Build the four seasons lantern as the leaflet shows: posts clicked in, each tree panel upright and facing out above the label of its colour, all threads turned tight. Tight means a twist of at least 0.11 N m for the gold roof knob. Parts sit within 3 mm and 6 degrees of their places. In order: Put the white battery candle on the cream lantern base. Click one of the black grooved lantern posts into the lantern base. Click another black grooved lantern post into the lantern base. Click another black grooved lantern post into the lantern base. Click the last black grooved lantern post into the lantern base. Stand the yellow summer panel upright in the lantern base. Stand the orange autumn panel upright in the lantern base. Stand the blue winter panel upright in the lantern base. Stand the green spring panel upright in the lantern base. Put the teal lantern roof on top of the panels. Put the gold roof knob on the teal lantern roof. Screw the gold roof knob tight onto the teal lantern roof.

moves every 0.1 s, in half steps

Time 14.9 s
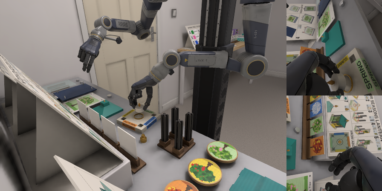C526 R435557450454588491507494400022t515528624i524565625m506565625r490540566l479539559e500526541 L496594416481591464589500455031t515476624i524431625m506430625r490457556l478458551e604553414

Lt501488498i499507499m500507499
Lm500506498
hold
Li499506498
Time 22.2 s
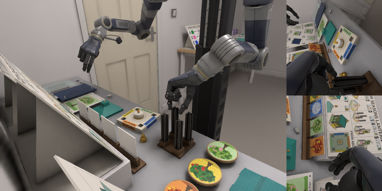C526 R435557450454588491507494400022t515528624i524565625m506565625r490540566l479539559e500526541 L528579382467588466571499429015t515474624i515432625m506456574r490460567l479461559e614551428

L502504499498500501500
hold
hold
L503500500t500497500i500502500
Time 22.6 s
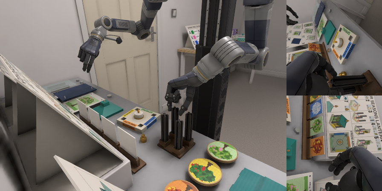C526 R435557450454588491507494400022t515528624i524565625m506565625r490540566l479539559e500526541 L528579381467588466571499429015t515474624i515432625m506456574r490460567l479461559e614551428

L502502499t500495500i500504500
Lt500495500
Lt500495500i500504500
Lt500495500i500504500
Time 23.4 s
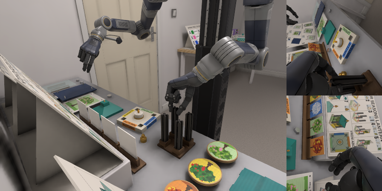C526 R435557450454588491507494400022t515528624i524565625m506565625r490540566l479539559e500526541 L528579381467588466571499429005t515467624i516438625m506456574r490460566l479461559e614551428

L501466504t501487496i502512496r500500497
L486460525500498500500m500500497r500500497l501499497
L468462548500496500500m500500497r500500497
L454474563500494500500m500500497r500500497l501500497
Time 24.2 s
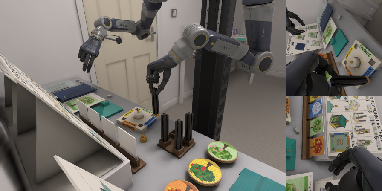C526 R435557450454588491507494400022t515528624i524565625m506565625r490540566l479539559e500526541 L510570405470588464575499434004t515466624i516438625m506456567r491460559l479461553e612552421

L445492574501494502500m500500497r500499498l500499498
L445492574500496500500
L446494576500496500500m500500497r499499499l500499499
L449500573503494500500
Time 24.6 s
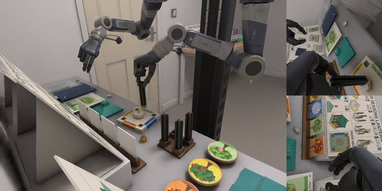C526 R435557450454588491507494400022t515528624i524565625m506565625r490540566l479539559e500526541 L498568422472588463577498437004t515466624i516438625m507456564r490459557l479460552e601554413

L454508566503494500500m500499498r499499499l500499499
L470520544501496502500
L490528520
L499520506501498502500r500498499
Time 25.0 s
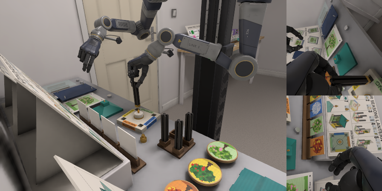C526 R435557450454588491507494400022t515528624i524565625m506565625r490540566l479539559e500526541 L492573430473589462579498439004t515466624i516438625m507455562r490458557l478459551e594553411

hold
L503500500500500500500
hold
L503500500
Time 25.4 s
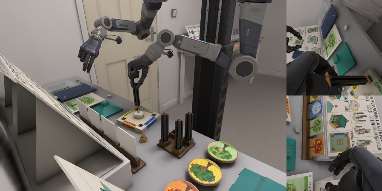C526 R435557450454588491507494400022t515528624i524565625m506565625r490540566l479539559e500526541 L492574430473589462580499439004t515466624i516438625m507455562r490457556l478459551e594553411

L506504498502498503500
L506510495505496506500
L505512496
L502512499
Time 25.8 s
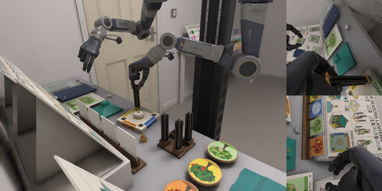C526 R435557450454588491507494400022t515528624i524565625m506565625r490540566l479539559e500526541 L492576429471589464581502441004t515466624i516438625m507455562r490457556l478459551e597553411

L502514499
L503512500
L503506500
hold
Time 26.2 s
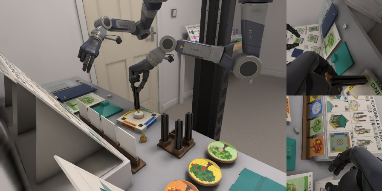C526 R435557450454588491507494400022t515528624i524565625m506565625r490540566l479539559e500526541 L492578429471589464581502441004t515466624i516438625m507455562r490457556l478459551e598553412

Lt502488496
hold
L503500500t503485495i502515495m500500501
L503504500t504474489i504525489r500500501l500500501
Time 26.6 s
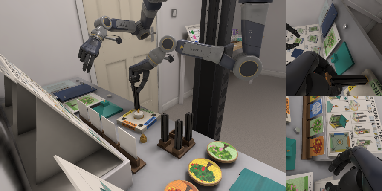C526 R435557450454588491507494400022t515528624i524565625m506565625r490540566l479539559e500526541 L492579429471589464581502441004t516466624i516438625m507455563r490457556l478459551e598553412

L503508500t504467484i505532484
L502512499i506532484
L502514499t504467484i507533484r500500499l500500499
L504518499
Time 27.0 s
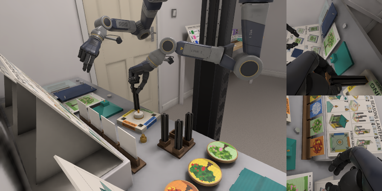C526 R435557450454588491507494400022t515528624i524565625m506565625r490540566l479539559e500526541 L491580429470588464581503441002t515464623i515438625m507455563r490457557l478459551e598553412

L504522499t505468484
hold
hold
hold
L503510498
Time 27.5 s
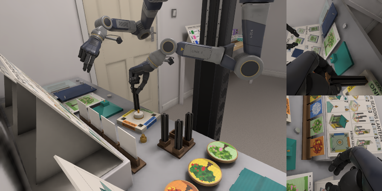C526 R436557450454588491507494400022t515528624i524565625m506565625r490540566l479539559e500526541 L491580430470588464581503441002t514464623i515438625m507455563r490457556l478459551e599553412

L506502498
L504498499
L503496500
hold
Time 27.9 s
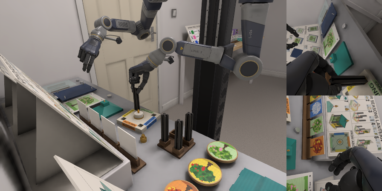C526 R435557450454588491507494400022t515528624i524565625m506565625r490540566l479539559e500526541 L492580430471589464581502441002t515464624i515439625m507455563r490457556l478459551e598554412

hold
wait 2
L504496499
hold
hold
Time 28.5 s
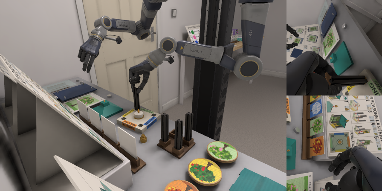C526 R435557450454588491507494400022t515528624i524565625m506565625r490540566l479539559e500526541 L492580429471589464580502441002t515464624i515439625m507455563r490457556l478459551e599554412

hold
Lt501483494i503518494
L503500500t499500500i500501500
Lt500502500i500499500
L503496498t500502500i500498500
L503480498t500503499i500497499
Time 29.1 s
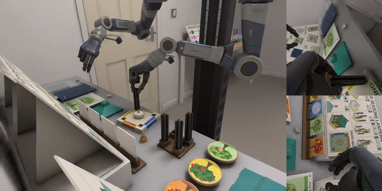C526 R435557450454588491507494400022t515528624i524565625m506565625r490540566l479539559e500526541 L492579429471589464580502441006t515467624i515436626m507455563r490457556l478459551e598553412

L505462496t500509500i500493500m500500502r500501502l500501501
L513442488500502500500t500509500i500492499m500499504r500503503l501503503
L527432473500504500500i500494500m500500506r500502506l501502505
L545454453497506500500i500499500m500500506r500501504
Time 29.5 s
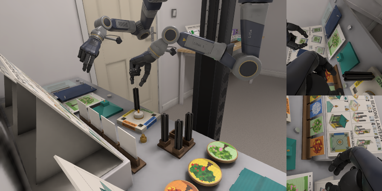C526 R435557450454588491507494400022t515528624i524565625m506565625r490540566l479539559e500526541 L495568426470588464580502440019t515475624i515428625m507455567r490460559l478461554e598553412

L559484435497506500500i500502501m500501505r500500503
L565500426499504498500m500501504r500500502l500499503
L567504425499504498500m500500502r500500502
L565506426499506498500m500500502r500500502
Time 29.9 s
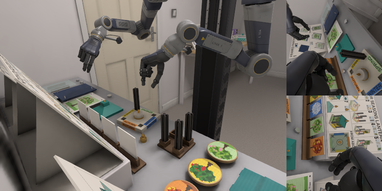C526 R435557450454588491507494400022t515528624i524565625m506565625r490540566l479539559e500526541 L508566411469588464577501436018t515476624i515429626m507456573r490460563l478460557e610553418

L565508426r500500502l501500501
L565508426499504498500r500500502
L565508426499506498500m500501501r500500502l500500501
L565506426l500501501
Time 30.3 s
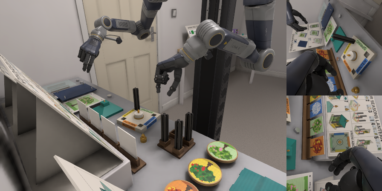C526 R435557450454588491507494400022t515528624i524565625m506565625r490540566l479539559e500526541 L521568394468588465574500433018t515476624i515430626m507456574r490460565l479460559e616551426

L565506426497504500500
L565508429497504500500
L560508432499504498500
L549504445499504498500
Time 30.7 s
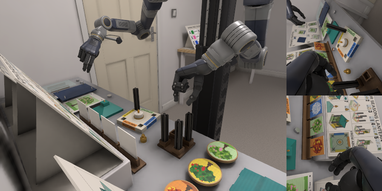C526 R435557450454588491507494400022t515528624i524565625m506565625r490540566l479539559e500526541 L535569378467588465572500431018t515476624i515430626m507457574r490460566l478461559e613551429

L534502461
L519502482
hold
L503500500
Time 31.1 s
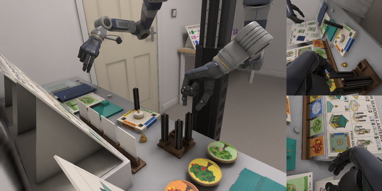C526 R435557450454588491507494400022t515528624i524565625m506565625r490540566l479539559e500526541 L539570373467588465572499430018t515476624i515430626m507457574r490460566l478461559e611551428

hold
hold
hold
L502500499
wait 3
L500512500501502502500i500504499
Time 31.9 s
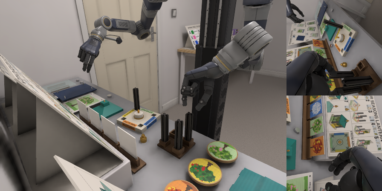C526 R435557450454588491507494400022t515528624i524565625m506565625r490540566l479539559e500526541 L539570373467588465572499430018t515476624i515430626m507457574r490460566l478461559e610552428

L496524498t501492499i501511498m500500498r500500499l500500499
L496530495t501499500i500504499m499500500r499500500l501500500
L496532495t501491499i501510498m500500498r500500498l501500499
L498528497t500502501i499495501m500500501r500500501l500500501
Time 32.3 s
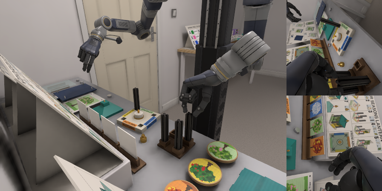C526 R435557450454588491507494400022t515528624i524565625m506565625r490540566l479539559e500526541 L538576372467588466571500430010t515472623i516437624m506457573r490460565l479461559e611551428

L500520497
L502510499i499493501r500500501l500500501
hold
L503500500i500499500
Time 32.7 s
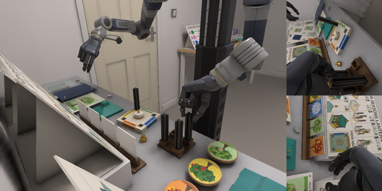C526 R435557450454588491507494400022t515528624i524565625m506565625r490540566l479539559e500526541 L537579371466588466571500430014t515474624i515432625m507457574r490460566l479461560e611551428

hold
Lt500495500i500504500
hold
L500502500t500495500i500505500
Lt500496500i500505500
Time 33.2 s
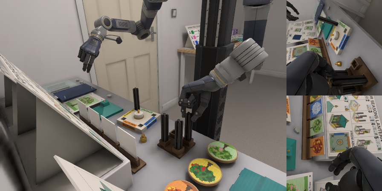C526 R435557450454588491507494400022t515528624i524565625m506565625r490540566l479539559e500526541 L537580371467588466571500430007t515469624i515436625m507457574r490460566l479461560e611551428

L503500500t499496500i500505500
Lt500498500i500503500
Lt501496499i501504499r500500499l500500499
Lt501491497i501509497m500500497r500500497l501500498
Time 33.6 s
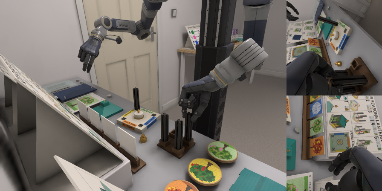C526 R435557450454588491507494400022t515528624i524565625m506565625r490540566l479539559e500526541 L537580371466588466571500430005t515468625i515438626m507457574r490460566l478461559e611551428

L503496500t501487496i502512496l501500497
L503478500m500500497r500500497
L498460504t501487496i502513496m500500497r500500497l501500497
L471462521500498500500m500500497r500500497
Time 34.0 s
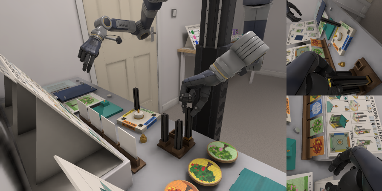C526 R435557450454588491507494400022t515528624i524565625m506565625r490540566l479539559e500526541 L536574372467588466571500430004t515467624i515439625m507457570r490460562l479461556e610552427

L442474539500496500500m500500497r500500497l501500498
L423486551500496500500m500500497r500500497l500500498
L417496555500494500500
L415502556501494502500m500500497r500499497l500499498
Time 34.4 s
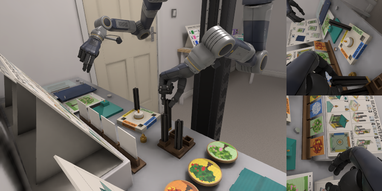C526 R435557450454588491507494400022t515528624i524565625m506565625r490540566l479539559e500526541 L519572383469588465574499433004t515467624i515439625m507456567r490460559l479461553e610552423

L416502558501496502500
L416502558500496503500m500500497
L416502558500494503500m500499498r499499499l500499499
L415502556500494500500
